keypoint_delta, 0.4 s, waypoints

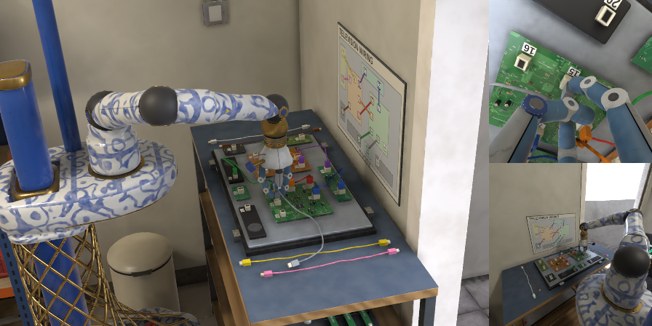R 23 983 1585, -2 100 -1, -19 1 98, 13, tips 0 18 122, 12 0 149, -14 2 149. Base. Camera 1053, -3 49 87, 100 6 0

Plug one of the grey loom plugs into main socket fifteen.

R501503500495500513501500487t500499502i489501495m513499495 B500500500
